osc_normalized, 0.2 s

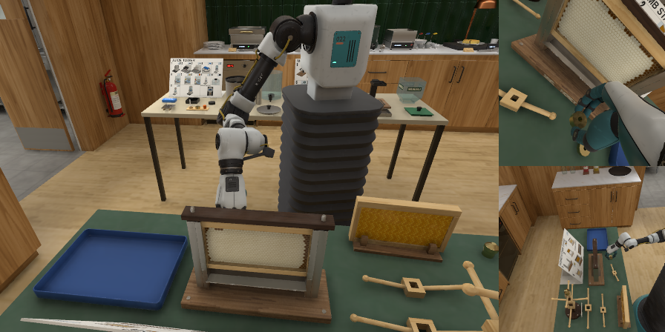R 433 -378 83, 0 1 -100, 100 -5 0, 22, tips 15 30 123, 24 68 125, 6 67 125, -10 43 56, -22 42 51. Base. Camera 1013 -397 599, -86 7 -50, 9 100 -2

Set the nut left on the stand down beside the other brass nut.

[-0.053, -0.034, -0.189, -0.004, -0.002, -0.155, 0.85, 0.000, 0.000, 0.000, 0.000, 0.000, 0.000, 0.000, 0.000, 0.000, 0.000, 0.000, 0.000, 0.000, 0.000, 0.000, 0.000, 0.000, 0.000]
